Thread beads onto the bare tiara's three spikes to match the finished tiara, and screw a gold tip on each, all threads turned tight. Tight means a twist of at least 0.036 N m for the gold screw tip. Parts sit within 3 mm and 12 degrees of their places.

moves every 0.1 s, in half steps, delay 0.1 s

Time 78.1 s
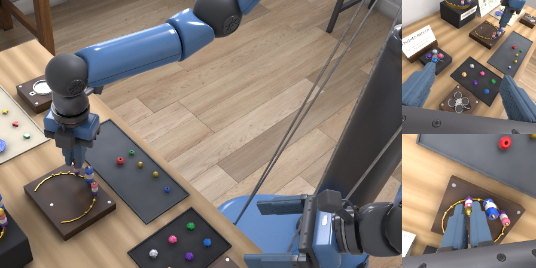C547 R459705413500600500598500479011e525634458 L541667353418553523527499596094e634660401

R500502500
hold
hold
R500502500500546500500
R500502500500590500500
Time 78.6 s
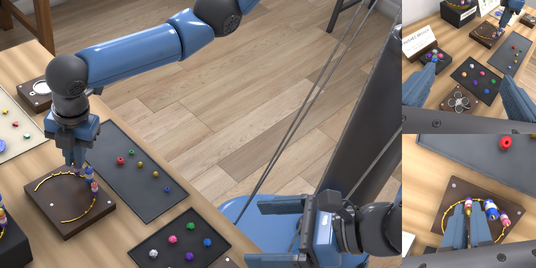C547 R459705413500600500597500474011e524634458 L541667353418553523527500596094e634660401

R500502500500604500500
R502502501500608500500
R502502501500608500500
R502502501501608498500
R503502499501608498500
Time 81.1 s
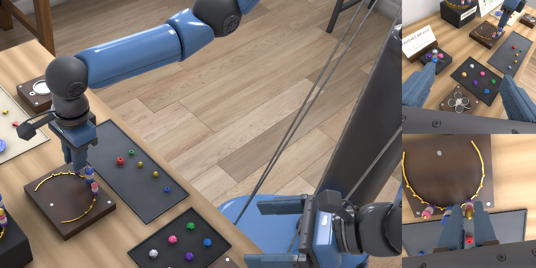C547 R459705413500600500428500570018e524634457 L541667353418553523527499596094e634660401

hold
R500498500500454500500
R500498500500408500500
R502498501500392500500
R502498501500392500500
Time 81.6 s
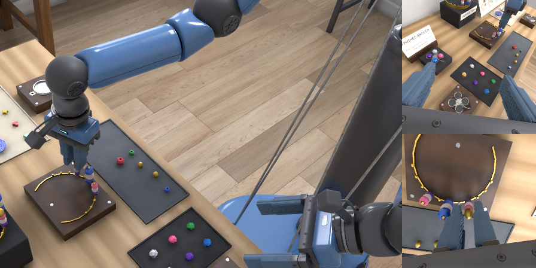C547 R459705413500600500405500532018e524634457 L541667353418553523527499596094e634660401

R500500500500392500500
R500500500500390500500
R499500502501390498500
R499500502501390498500
R500498500500392500500
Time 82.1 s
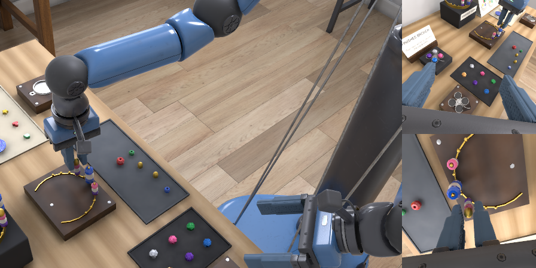C547 R459705413500600500425500434018e524634457 L541667353418553523527499596094e634660401

R500498500500392500500
R502500501500390500500
R500500500500390500500
R500500500500392500500
R500498500500392500500
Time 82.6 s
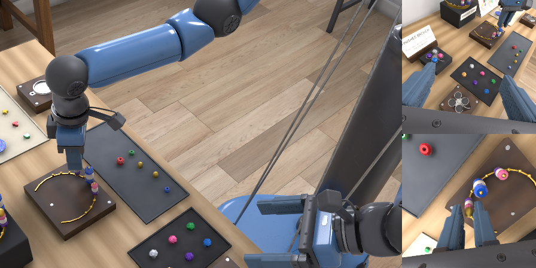C547 R459705413500600500520500402018e524634457 L541667353418553523527499596094e634660401

R500498500500390500500
R500500500500390500500
R502500501500392500500
R502500501500392500500
R500500500500392500500
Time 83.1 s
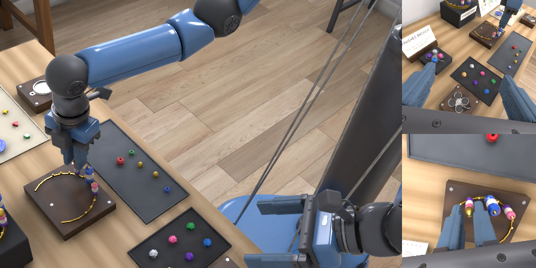C547 R459705413500600500595500468018e524634458 L541667353418553523527499596094e634660401

R500500500500392500500
R500498500500390500500
R500500500500390500500
R500500500500392500500
R500498500500390500500
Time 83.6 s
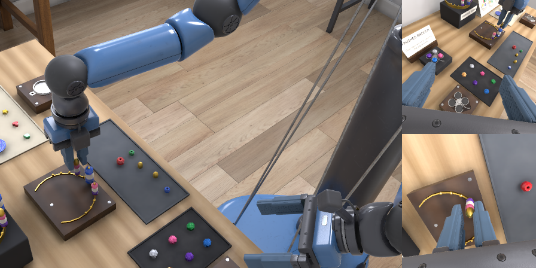C547 R459705413500600500575500566018e524634458 L541667353418553523527499596094e634660401

R500498500500392500500
R500500500500392500500
R500500500500390500500
R500498500499398502489
R500498500500434500500
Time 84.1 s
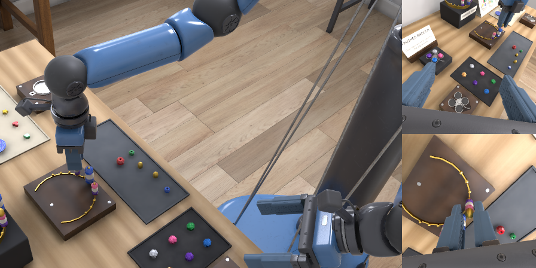C547 R459705413500600500482500598018e524634457 L541667353418553523527499596094e634660401

R502500501500472500500
hold
hold
hold
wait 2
R500500500500546500500
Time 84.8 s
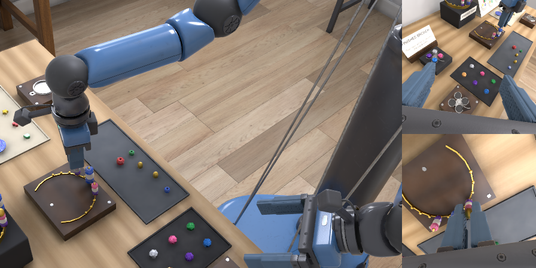C547 R459705413500600500462500592011e524634458 L541667353418553523527499596094e634660401

R500500500500592500500
R500500500500608500500
R500500500500608500500
R501500498500608500500
R501500498500610500500
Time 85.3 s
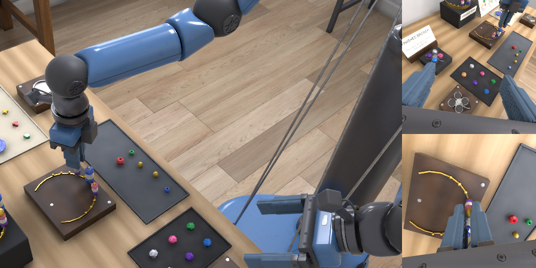C547 R459705413500600500536500593011e524634458 L541667353418553523527500596094e634660401

R501500498500610500500
R501500498500608500500
R499500497500608500500
R499500497500610500500
R499500497499610502500
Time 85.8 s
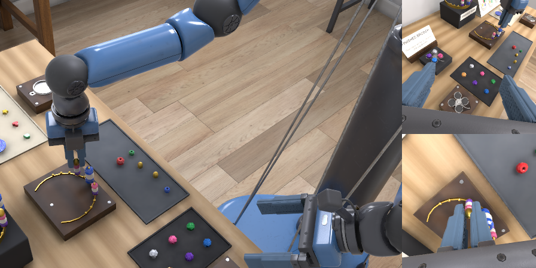C547 R459705414500600500599500516011e524634458 L541667353418553523527500596094e634660401

R499500497499608502500
R497500497500608500500
R497500497500608500500
R497500497499610502500
R497500497499610502500
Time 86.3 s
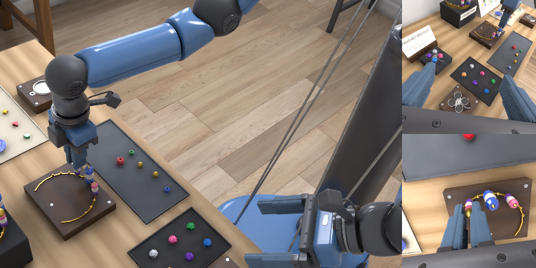C547 R459705414501600501563500423011e524634457 L541667353418553523527500596094e634660401

R497500497499608502500
R496500499499608502500
R496500499499610502500
R496500499499610502500
R498500499499608502500
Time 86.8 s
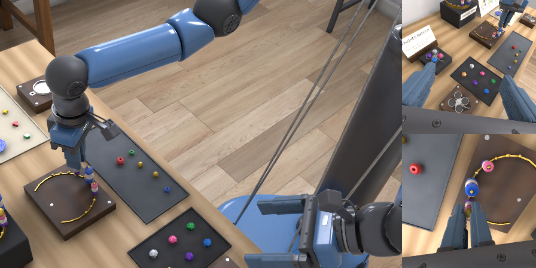C547 R459705413500600500464500407011e524634457 L541667353418553523527500596094e634660401

R498500499499608502500
R498500499500610500500
R498500499500610500500
R500500500500608500500
R500500500500608500500
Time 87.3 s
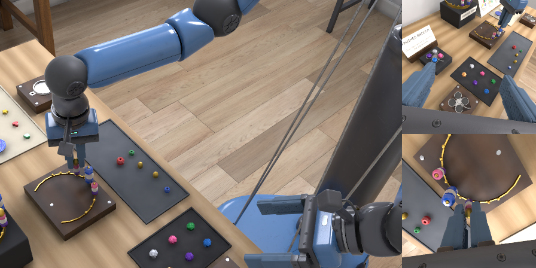C547 R459705413500600500401500484011e524634457 L541667353418553523527500596094e634660401

R500500500500608500500
R500500500500602500510
R500500500500566500506
R502500501500528500500
hold
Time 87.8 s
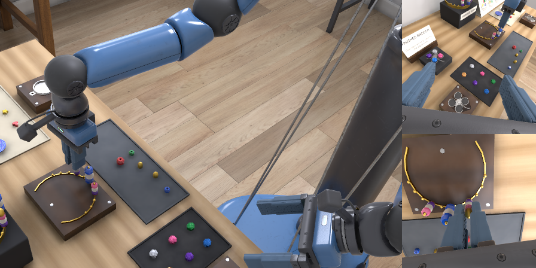C547 R459705413500600500426500567011e524634457 L541667353418553523527499596094e634660401

R500500500
hold
hold
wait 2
R500498500500454500500
R500498500500406500500
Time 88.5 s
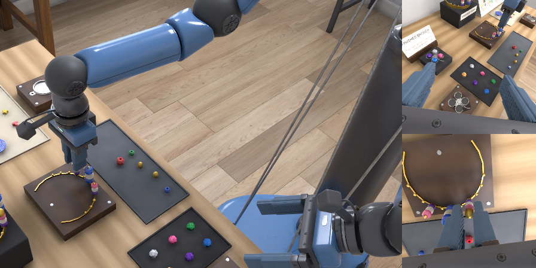C547 R459705413500600500429500570017e524634457 L541667353418553523527499596094e634660401

R500498500500392500500
R500500500500392500500
R500500500500392500500
R502500501500390500500
R502498501500390500500
